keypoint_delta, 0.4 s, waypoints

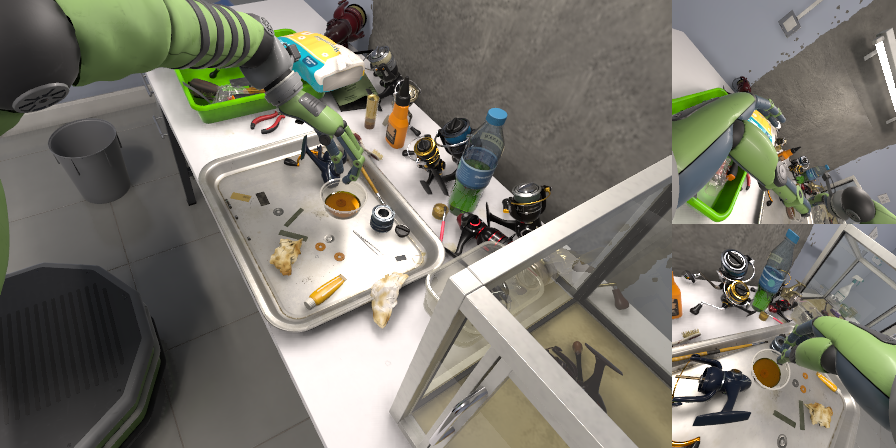R 9 551 609, 10 99 -5, 89 -11 -44, 7, tips 23 69 140, 23 92 144, 6 89 144. L -298 379 889, 82 2 -57, -57 -2 -82, 118, tips 15 27 141, 23 -110 144, 6 -110 144. Camera 641, 4 76 65, 100 -6 0

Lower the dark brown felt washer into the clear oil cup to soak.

R490466506451505524548493475t492432506i500490500m500493500 L500500499501500501501500501
